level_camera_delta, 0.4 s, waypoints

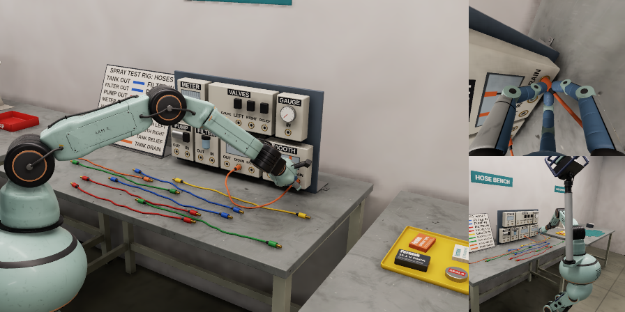R 210 681 1603, 44 58 68, -33 81 -48, 9, tips 0 -8 144, 12 11 146, -9 9 146. Base. Camera 748, 0 35 94, 100 -1 0

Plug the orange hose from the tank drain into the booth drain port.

R497502494501500499491t500500500i494493498m507493497 B501500501
